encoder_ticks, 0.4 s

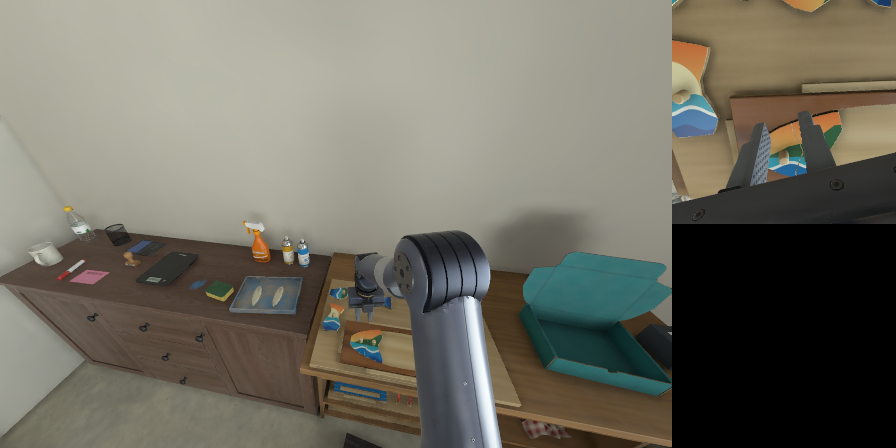R joints -20 43 82 0 54 5, 513 169 79, 0 -1 -100, 26 -96 0, 29. Torso joints 534. Base. Camera 30 171 732, 84 16 -52, 19 -98 0
1815,2541,2987,2045,2667,2109,29,534,0,0,2048

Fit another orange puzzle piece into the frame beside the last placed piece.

1790,2685,2708,2050,2801,2407,29,534,0,0,2048
